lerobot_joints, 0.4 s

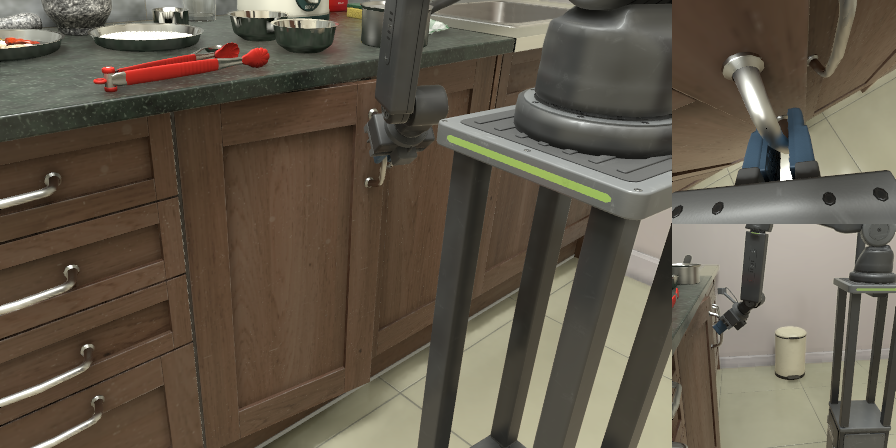R joints 15 68 105 3 -43 -2, 484 -182 714, 74 -22 -64, -28 -96 2, 11. Camera -259 450 1052, 73 -52 -45, -57 -82 3
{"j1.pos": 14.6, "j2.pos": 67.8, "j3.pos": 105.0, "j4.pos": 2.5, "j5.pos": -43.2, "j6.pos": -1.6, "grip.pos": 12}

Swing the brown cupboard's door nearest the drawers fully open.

{"j1.pos": 7.7, "j2.pos": 66.4, "j3.pos": 115.0, "j4.pos": 26.9, "j5.pos": -51.1, "j6.pos": 0.5, "grip.pos": 0}
